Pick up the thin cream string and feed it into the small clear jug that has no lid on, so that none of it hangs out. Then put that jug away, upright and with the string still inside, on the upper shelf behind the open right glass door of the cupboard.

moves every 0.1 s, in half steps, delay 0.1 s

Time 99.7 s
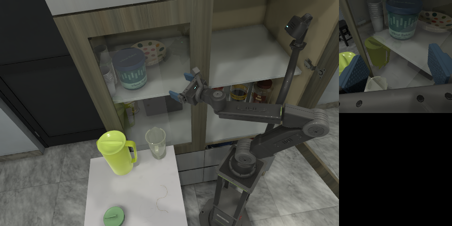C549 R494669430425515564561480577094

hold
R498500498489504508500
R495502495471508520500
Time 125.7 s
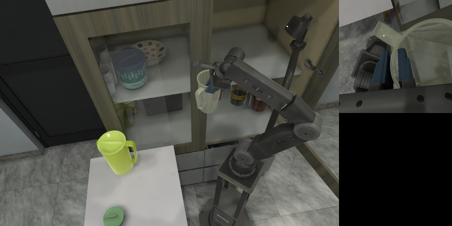C549 R529670423463590521509481598012

R573494523500538498500
R572496531500538500500
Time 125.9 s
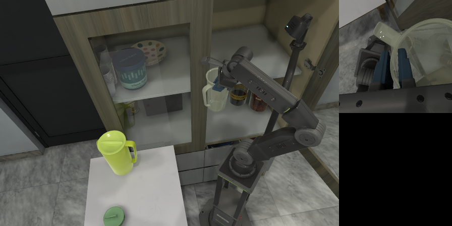C549 R537670425466591526523481596012

R568496544502540500500
R562496560502540498500
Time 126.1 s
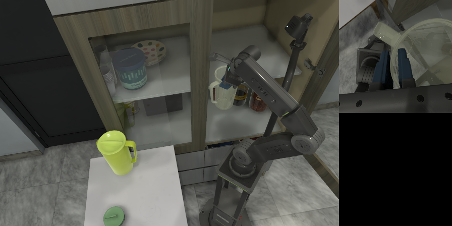C549 R544670429470590531536481591012

R555498581500540498500
R548500596500538500500
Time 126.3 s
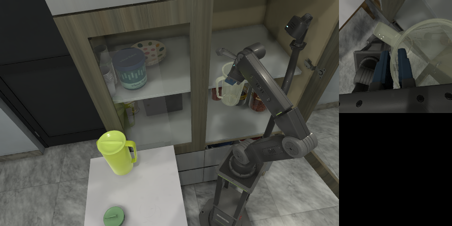C549 R550669437475590534549481585012

R539500607500536500500
R532500614500534498500
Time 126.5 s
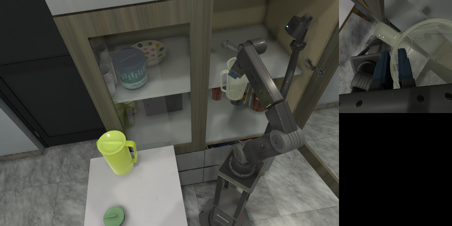C549 R555669448479591537560482578012

R523502617500528498500
R516504613502524498500
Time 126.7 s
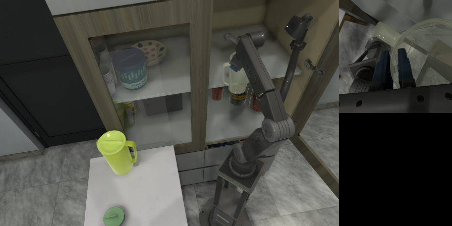C549 R558669460484591539568482571012

R509504602502518500500
R503504591502510500500
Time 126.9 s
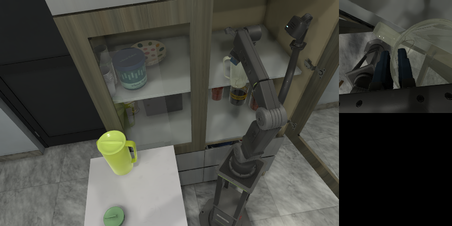C549 R559670470487591540573481566012

R498504585502506500500
R492506582
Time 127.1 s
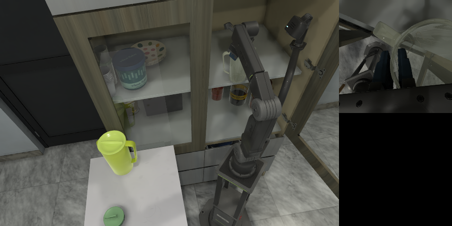C549 R559670479488591541575481564012

R490506581
R488506581
